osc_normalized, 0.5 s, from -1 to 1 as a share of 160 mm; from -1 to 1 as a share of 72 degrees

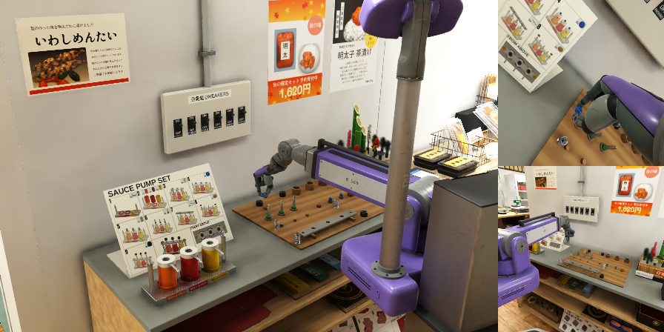R 605 246 163, 0 0 -100, 91 42 0, 0, tips 15 37 121, 16 62 122, 7 33 70, -8 29 64, -17 31 56. Base. Camera -939 933 925, 86 -35 -36, -38 -92 0

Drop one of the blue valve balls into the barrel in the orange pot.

[-0.234, 0.457, 0.067, -0.001, -0.001, 0.092, 1.00, 0.000, 0.000, 0.000, 0.000, 0.000, 0.000, 0.000, 0.000, 0.000, 0.000, 0.000, 0.000, 0.000, 0.000, 0.000, 0.000, 0.000, 0.000]
